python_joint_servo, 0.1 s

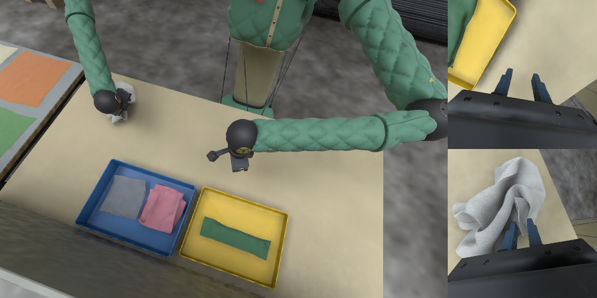R joints 65 69 -86 107 83 -110 -37, 569 -507 34, -53 -27 -80, -84 28 46, 20. L joints 84 36 -90 106 84 -88 5, 740 71 169, 0 0 -100, -91 -42 0, 41. Torso joints 717. Base. Camera 988 84 847, -39 -9 -92, -31 95 4
right.servo_j([1.132, 1.196, -1.496, 1.872, 1.453, -1.915, -0.650])
right.gripper.move(0.020)
left.servo_j([1.474, 0.631, -1.570, 1.857, 1.474, -1.531, 0.086])
left.gripper.move(0.041)
torso.move(0.717)
base.move(0.000, 0.000, 0.000)

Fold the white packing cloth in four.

right.servo_j([1.132, 1.195, -1.495, 1.871, 1.454, -1.916, -0.651])
right.gripper.move(0.015)
